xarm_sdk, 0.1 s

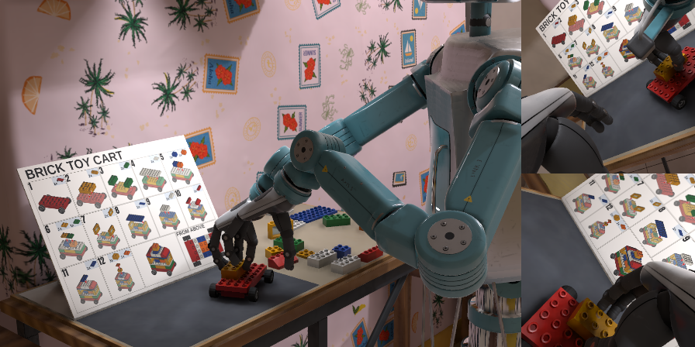R 528 8 64, 1 -2 -100, 97 -26 1, 32, tips 15 23 124, 24 70 125, 6 70 125. L 462 200 141, 1 0 -100, -94 34 -1, 80, tips 16 1 124, 24 -95 126, 7 -94 125. Base. Camera 398 1428 585, 5 -97 -23, -100 -5 -2
right.set_servo_cartesian([527.5, 8.2, 64.3, 179.2, 0.7, 74.9])
right.set_gripper_position(284)
right.move_thumb(15.0, 23.1, 124.3)
right.move_index(24.2, 70.1, 125.4)
right.move_middle(6.4, 70.2, 125.3)
left.set_servo_cartesian([461.8, 199.6, 141.1, -179.6, 0.3, -109.8])
left.set_gripper_position(711)
left.move_thumb(15.6, 0.6, 124.5)
left.move_index(24.3, -94.8, 125.8)
left.move_middle(7.0, -94.5, 125.5)
base.move(0.0, 0.0, 0.0)

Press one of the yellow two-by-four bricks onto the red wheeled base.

right.set_servo_cartesian([517.2, -10.3, 93.3, 179.4, 1.0, 74.9])
right.set_gripper_position(489)
right.move_thumb(15.0, 9.2, 124.3)
right.move_index(24.2, 84.3, 125.4)
right.move_middle(6.4, 84.4, 125.3)
left.set_servo_cartesian([460.7, 199.5, 141.6, -179.9, 0.2, -109.9])
left.move_thumb(15.6, 0.5, 124.5)
left.move_index(24.2, -95.4, 125.8)
left.move_middle(6.9, -95.2, 125.4)
base.move(-0.1, -0.1, 0.0)
